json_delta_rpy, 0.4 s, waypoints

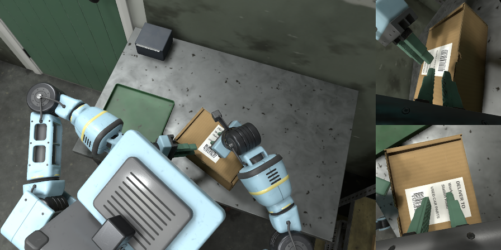R 571 -29 134, 12 40 -91, 99 -8 10, 28. L 492 21 139, 69 -60 -41, -48 5 -88, 14. Base. Camera 209 -174 1161, 31 23 -92, 57 -82 -1

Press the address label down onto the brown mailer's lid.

{"right": {"position": {"x": -27.2, "y": 1.8, "z": -14.4}}, "left": {"position": {"x": 2.8, "y": 54.3, "z": 24.8}, "rotation": {"roll": 1.8, "pitch": 9.5, "yaw": 1.1}}, "base": {"forward": 0.1, "left": 0.0, "turn_left": 0.0}}
